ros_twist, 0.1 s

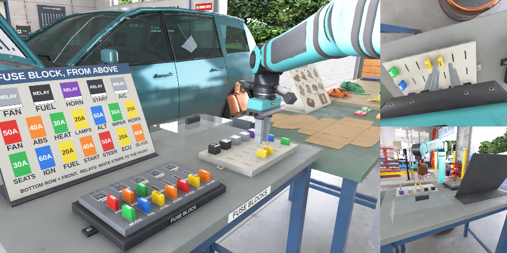R 381 -420 79, 0 1 -100, 19 98 1, 24. Camera 123 389 354, 51 -81 -28, -85 -53 1

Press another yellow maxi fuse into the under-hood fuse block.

twist: {linear: {x: 0.000, y: -0.002, z: -0.015}, angular: {x: 0.00, y: 0.00, z: 0.00}}
gripper: {position: 0.024}
